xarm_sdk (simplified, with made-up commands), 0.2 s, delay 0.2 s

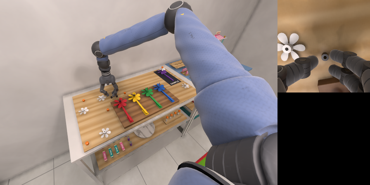R 827 -158 54, 0 1 -100, -22 -98 -1, 19, tips 0 -21 177, 15 20 178, -15 20 178. Base. Head -28 41. Camera 132 -44 658, 66 -35 -66, -47 -89 0
arm.set_servo_cartesian([827.4, -157.6, 54.5, -179.7, 0.3, -12.4])
arm.set_gripper_position(106)
arm.move_thumb(0.0, -21.4, 177.0)
arm.move_index(15.2, 19.9, 178.0)
arm.move_middle(-15.2, 20.2, 178.4)
base.move(0.0, 0.0, 0.0)
head.move(-27.7, 41.1)

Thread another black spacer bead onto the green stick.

arm.set_servo_cartesian([827.8, -157.5, 29.9, -179.6, 0.3, -12.4])
arm.move_thumb(0.0, -21.3, 177.0)
arm.move_index(15.2, 20.5, 178.0)
arm.move_middle(-15.2, 20.1, 178.5)
base.move(-0.1, -0.1, 0.0)
